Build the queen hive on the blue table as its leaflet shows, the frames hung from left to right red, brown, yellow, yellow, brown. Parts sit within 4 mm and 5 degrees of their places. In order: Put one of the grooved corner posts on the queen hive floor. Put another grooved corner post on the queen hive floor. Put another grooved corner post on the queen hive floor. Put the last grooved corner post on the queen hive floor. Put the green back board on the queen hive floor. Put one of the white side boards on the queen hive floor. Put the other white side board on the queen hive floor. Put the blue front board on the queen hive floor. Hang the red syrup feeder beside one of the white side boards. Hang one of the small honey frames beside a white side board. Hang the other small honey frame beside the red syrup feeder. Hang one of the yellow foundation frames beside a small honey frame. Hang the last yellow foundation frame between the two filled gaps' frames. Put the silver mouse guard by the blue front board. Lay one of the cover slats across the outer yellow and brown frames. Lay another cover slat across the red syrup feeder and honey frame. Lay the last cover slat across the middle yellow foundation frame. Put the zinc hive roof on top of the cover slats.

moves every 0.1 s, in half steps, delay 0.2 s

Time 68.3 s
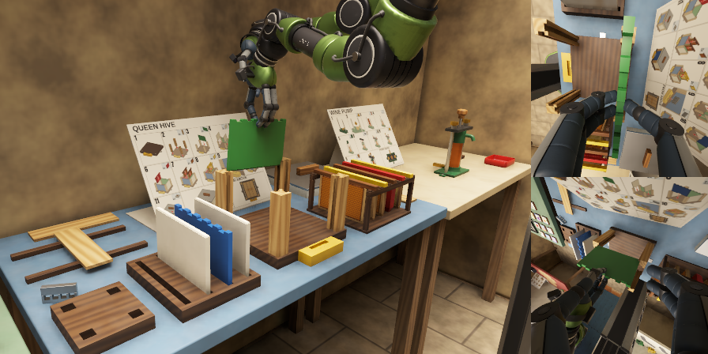C517 R493524550503582443550548572075t500454646i512546647m488546647e565475536 L500545512500600490432507573005t500512645i512491646m488491647e552502428

hold
hold
L495518491504500496500
L487542485509500491500
L488576483509500491500
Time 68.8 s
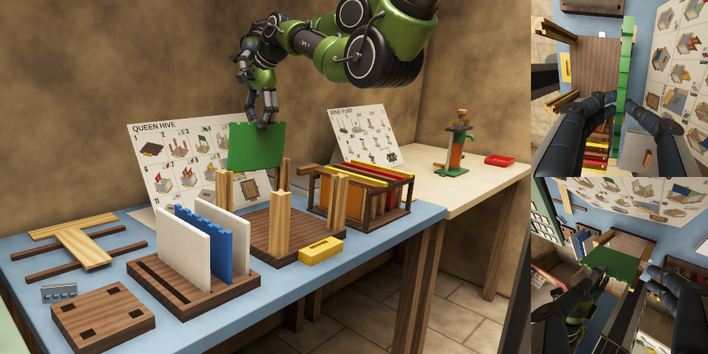C517 R494524550503582443550548572075t500454646i512546647m488546647e565475536 L500546511500600491432507573005t500512645i512491646m488491647e552502427

L489598487507500493500
L497612492
L498612496
L502594496
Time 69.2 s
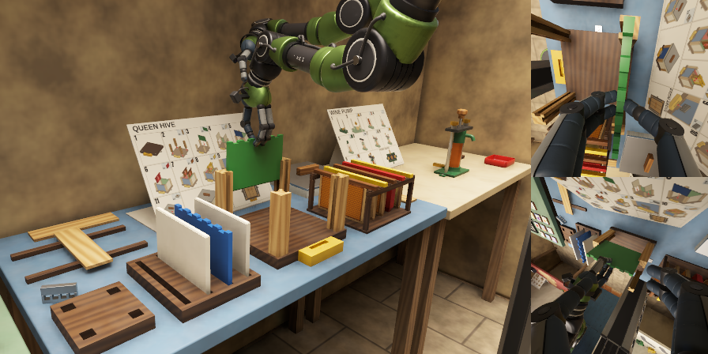C517 R493524550503582443550548572075t500454646i512546647m488546647e565475536 L498561510505600495432507573005t500512645i512491646m488491647e551503425

L502572496
L502552496
L502536496
L500520496
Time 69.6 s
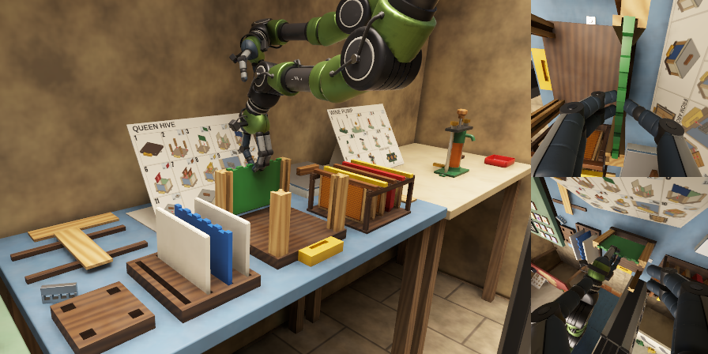C517 R494524550503582443550548572075t500454646i512546647m488546647e565475536 L498576510505600495432507573005t500512645i512491646m488491647e550503426

hold
hold
hold
L502500498
hold
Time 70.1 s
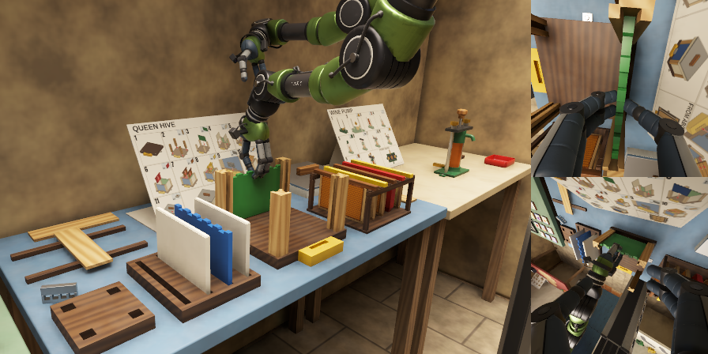C517 R494524550503582443550548572075t500454646i512546647m488546647e565475536 L498578510505600495432507573005t500512645i512491646m488491647e550502426

Lt500493498i500506498m500507498
Lt500500501i500500501m500500501
Lt500502500i500499500m500498500
Lt500503500i500497500m500497500
Lt500503499i500496499m500496499
Lt500503499
L500498496t500502500i500496500m500495500
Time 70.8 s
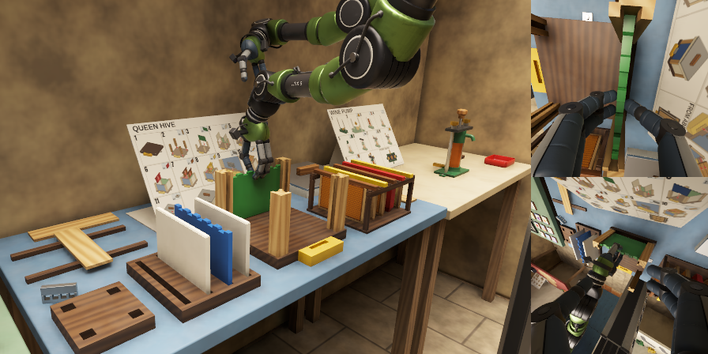C517 R493524550503582443550548572075t500454646i512546647m488546647e565475536 L498579510505600495432507573011t500516645i512488646m488488647e550502426

Li500496501m500496500
L500486496t500501501
L500466498
L501442494502498500500i500499500
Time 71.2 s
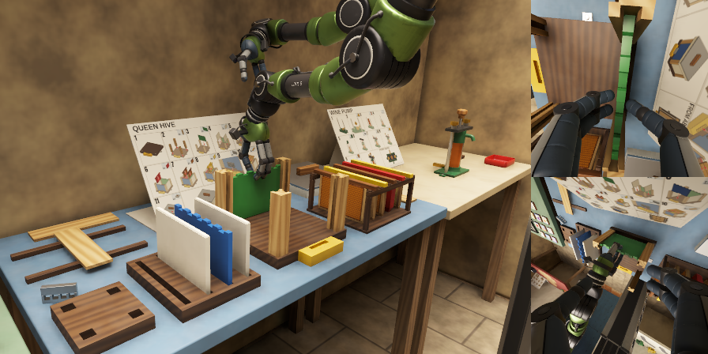C517 R493524550503582443550548572075t500454646i512546647m488546647e565475536 L498578510505600495432507573017t500518645i512484647m488483647e550502426

L497426488502494500500
L492430475504486500500
L486448460506476499500
L479468444508466499500
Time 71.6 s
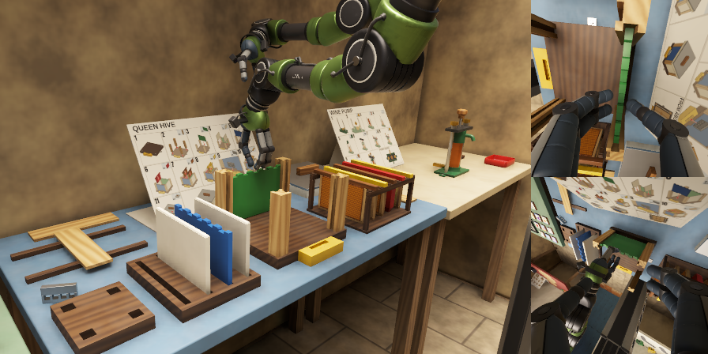C517 R494524550503582443550548572075t500454646i512546647m488546647e565475536 L497568508505600497430506571019t500518645i512483647m488483647e551504423

L472480431510458497500
L467486421510454497500
L466490414510454497500
L464492410510454499500
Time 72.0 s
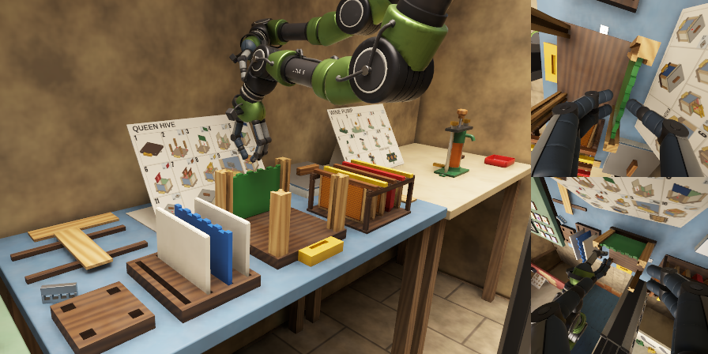C517 R493524550503582443550548572075t500454646i512546647m488546647e565475536 L493564499506600503416503554019t500518645i512483647m488483647e553508415

L462496410510454499500
L462498410510452499500
L462502410510452499500
L462504410510452501500
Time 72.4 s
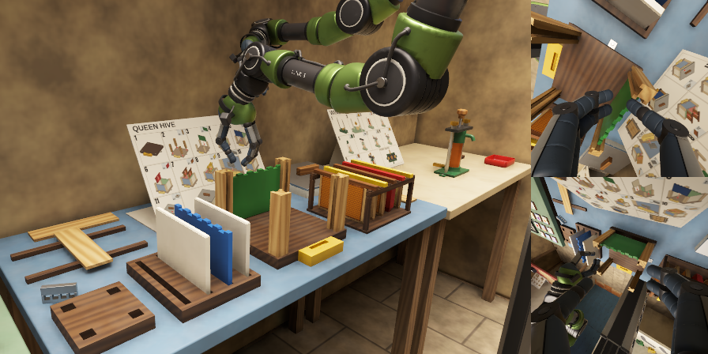C517 R494523550503582443550548572075t500454646i512546647m488546647e565475536 L486563484506599511405502530019t500518645i512483647m488483647e556511406

L463504408510454501500
L463504408510454501500
L463504408510454499500
L463506408510452501500
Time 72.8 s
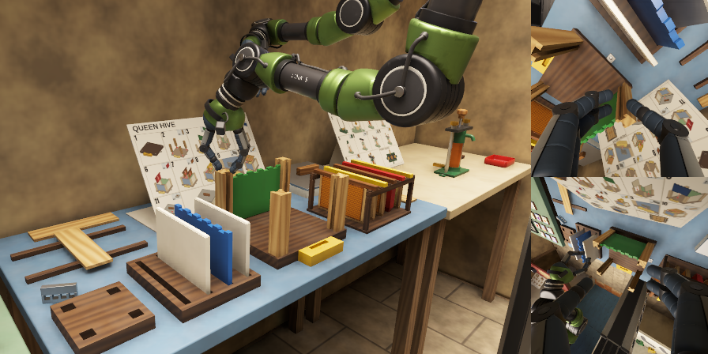C517 R493524550503582443550548572075t500454646i512546647m488546647e565475536 L480564470502598518400501503019t500518645i512483647m488483647e559513399

L462506410510452501500
L464508410510452501500
L466508410510454501500
L468512411510454501500
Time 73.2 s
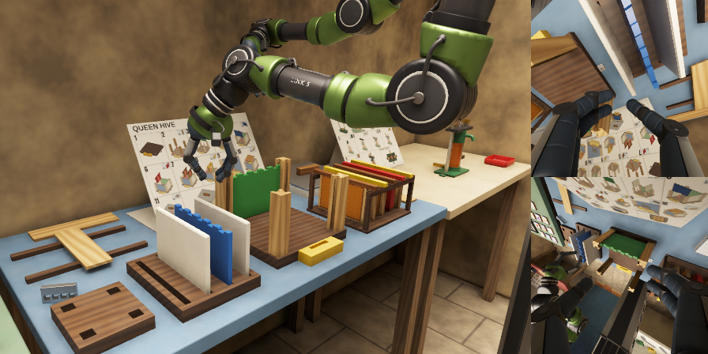C517 R493523550503582443550548572075t500454646i512546647m488546647e565475536 L473565455496597524403502476019t500518645i512483647m488483647e562514394

L468514413510454503500
L470522419510454503500
L473530423510454503500
L478532436510460501500
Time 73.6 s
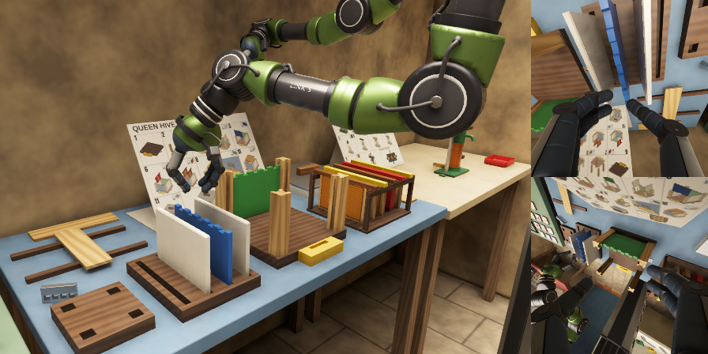C517 R493523550503582443550548572075t500454646i512546647m488546647e565475536 L467567441488595528413503451019t500518645i512483647m488483647e564515390

L483530450506468501500
L491522467504480500500
hold
hold
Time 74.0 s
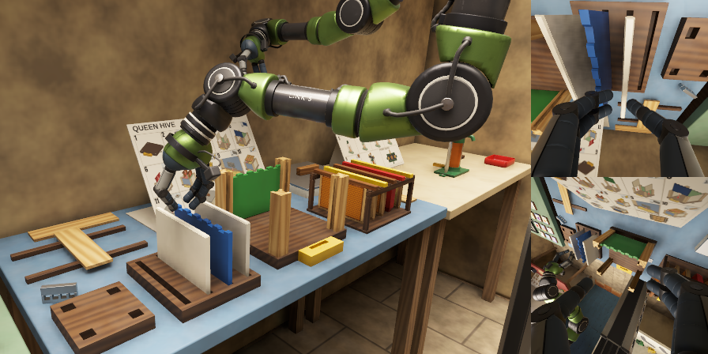C517 R493523550503582443550548572075t500454646i512546647m488546647e565475536 L463572432482594530424506435019t500518645i512483647m488483647e565515389

hold
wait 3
L500500500
hold
hold
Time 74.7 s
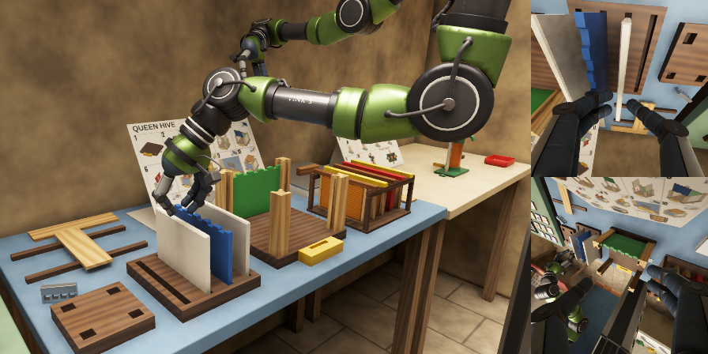C517 R493523550503582443550548572075t500454646i512546647m488546647e565475536 L463573431481594529425506434019t500518645i512483647m488483647e565515389

hold
L502520498500498500500
L502540498
L502554500
L502552500
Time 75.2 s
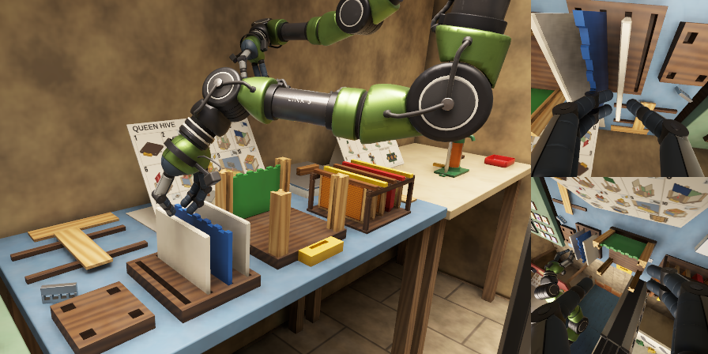C517 R493523550503582443550548572075t500454646i512546647m488546647e565475536 L463575431481594529425506434019t500518645i512483647m488483647e565515389

L502536498
L502518498
hold
Lt500496500i500504500m500505500
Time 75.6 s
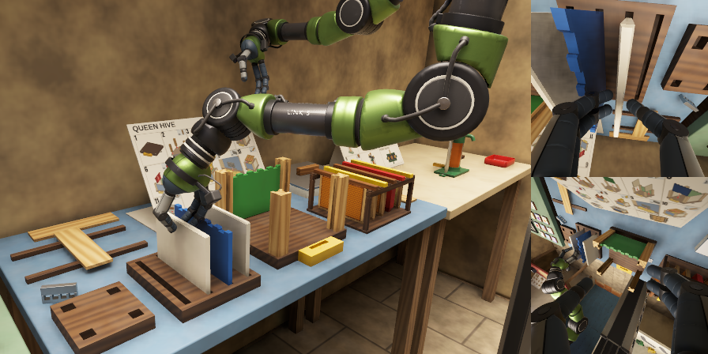C517 R493524550503582443550548572075t500454646i512546647m488546647e565475536 L463583431481594529426506433019t500518645i512483647m488483647e564515389

Lt500495500i500505500
Lt500495500i500505500m500505500
Lt500495500i500505500m500506500
Lt500495500i500505500m500505500
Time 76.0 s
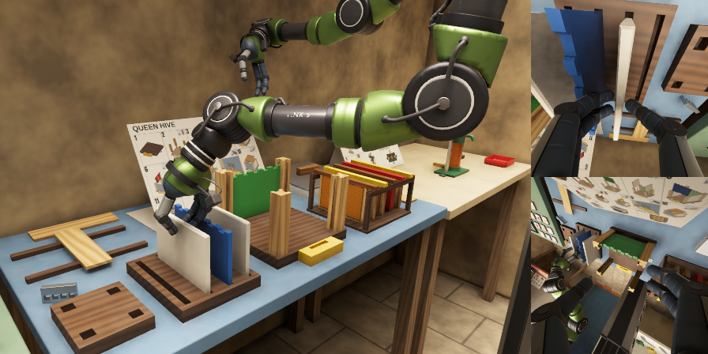C517 R494523550503582443550548572075t500454646i512546647m488546647e565475536 L463583431481594529426506433012t500515645i512486647m488486647e564515389

Lt500499500i500505500m500501500
Lt500496498i500503498m500503498
Lt500490495i500507496m500508496
Lt500484492i500511494m500512494
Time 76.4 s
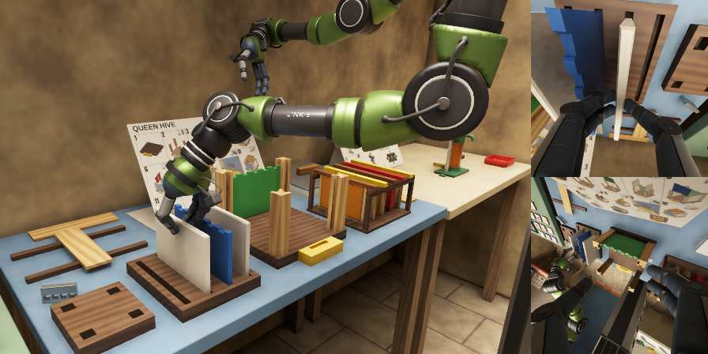C517 R493523550503582443550548572075t500454646i512546647m488546647e565475536 L463583431481594529426506433007t500513646i512489647m488489647e564515389

Lt500484493i500512495m500513495
L500496498t500485493
L502480498
L502462498
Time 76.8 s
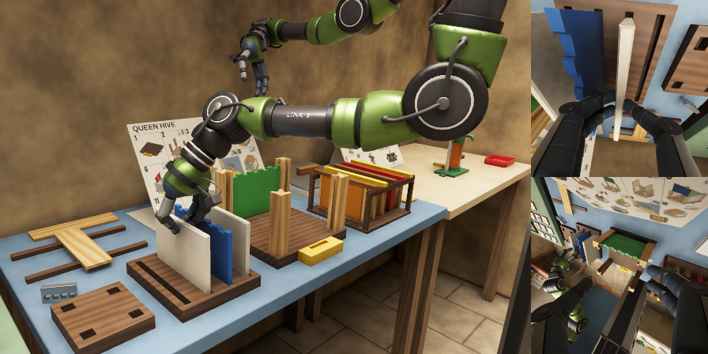C517 R493523550503582443550548572075t500454646i512546647m488546647e565475536 L463583431481594529426506433005t500511645i512489646m488489646e564515389

L502450498
L502450498
L500464498
hold
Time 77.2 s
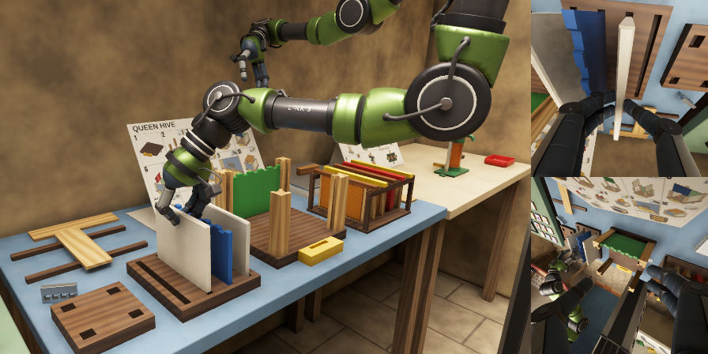C517 R493523550503582443550548572075t500454646i512546647m488546647e565475536 L463576431481594529426506433005t500511645i512489646m488490647e565515389

hold
hold
hold
L504476502
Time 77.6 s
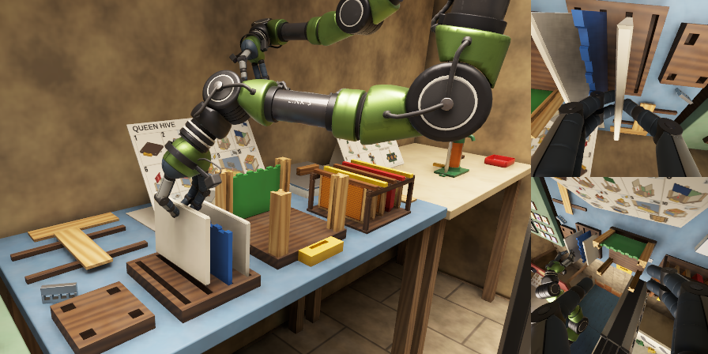C517 R493524550503582443550548572075t500454646i512546647m488546647e565475536 L463574431481594529426506433005t500511645i512489646m488490647e565515389

L505450509498500502500
L509414515
L514390521496500504500
L521374530496500504500
L530374541
